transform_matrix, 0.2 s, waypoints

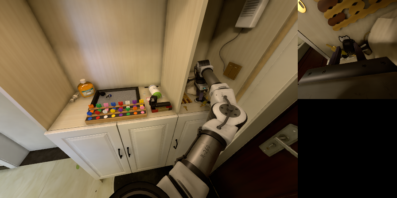R 738 -490 38, -4 -21 -98, 97 -23 1, 40. Base. Head -12 38. Camera 254 -18 460, 77 -17 -61, -21 -98 0
matrix: 0.226 0.973 -0.041 0.738 0.951 -0.229 -0.206 -0.490 -0.210 0.007 -0.978 0.038; gripper: 0.040
base: 0.000 0.000 0.000
head: -0.212 0.662

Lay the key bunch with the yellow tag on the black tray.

matrix: 0.226 0.973 -0.040 0.738 0.951 -0.229 -0.205 -0.490 -0.209 0.008 -0.978 0.024
head: -0.213 0.662
